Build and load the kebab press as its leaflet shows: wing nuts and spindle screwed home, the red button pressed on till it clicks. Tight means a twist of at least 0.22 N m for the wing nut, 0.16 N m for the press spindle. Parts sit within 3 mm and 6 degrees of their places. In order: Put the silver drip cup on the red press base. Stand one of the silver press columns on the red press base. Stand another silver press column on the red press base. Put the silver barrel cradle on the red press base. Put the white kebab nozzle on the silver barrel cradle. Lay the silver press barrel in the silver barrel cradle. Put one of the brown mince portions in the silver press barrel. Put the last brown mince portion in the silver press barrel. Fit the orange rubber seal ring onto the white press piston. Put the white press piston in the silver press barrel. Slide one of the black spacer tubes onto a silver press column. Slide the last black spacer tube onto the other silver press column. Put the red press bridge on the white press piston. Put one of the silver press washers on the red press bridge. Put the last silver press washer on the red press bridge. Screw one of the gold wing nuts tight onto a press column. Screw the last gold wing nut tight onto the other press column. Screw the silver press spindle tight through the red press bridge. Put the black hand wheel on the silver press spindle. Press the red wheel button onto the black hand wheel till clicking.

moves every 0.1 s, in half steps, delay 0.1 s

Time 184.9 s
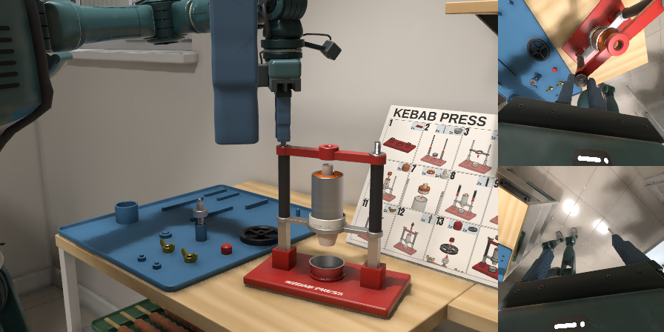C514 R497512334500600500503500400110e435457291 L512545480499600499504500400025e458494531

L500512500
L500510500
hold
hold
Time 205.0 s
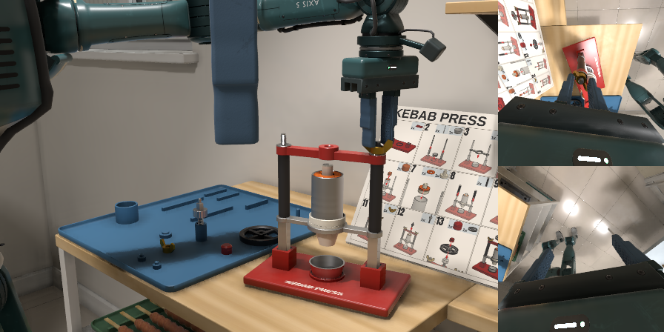C514 R497512333500600500503500400110e435457292 L548544461500600500411500455026e483493498

L500502500500534500500
L500502500500534500500
L500502500500534500500
L500502500500534500500
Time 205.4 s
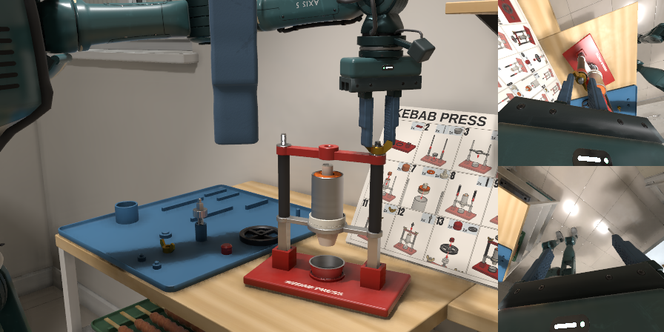C514 R497512333500600500503500400110e435457292 L548544461500600500401500484026e483493498

L500502500500534500500
L500502500500526500500
L500502500500518500500
L500502500500514500500
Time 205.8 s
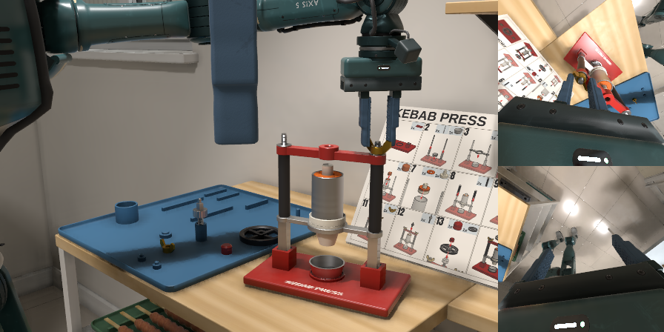C514 R497512333500600500503500400110e435457292 L548544461500600500400500505027e483493498

L500502500500512500500
L500502500500512500500
L500502500500514500500
L500502500500514500500
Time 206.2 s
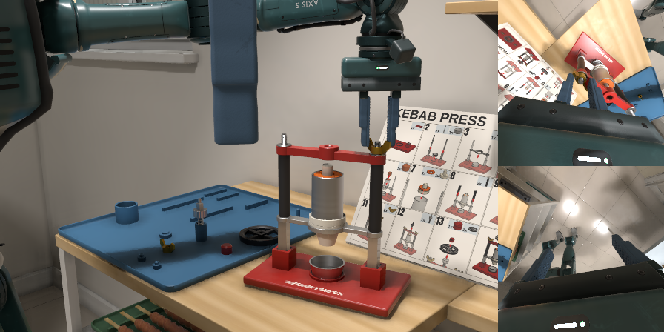C514 R497512333500600500503500400110e435457292 L548544461500600500401500513027e483494498

L500500500500496500500
hold
hold
hold
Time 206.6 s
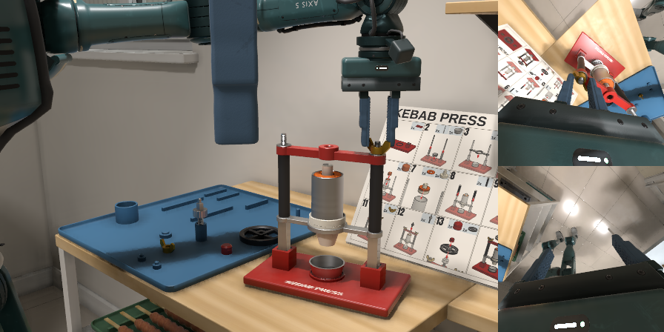C514 R497512334500600500503500400110e435457292 L548544461500600500401500512026e483494498

hold
L500500500500500500510
hold
hold
hold
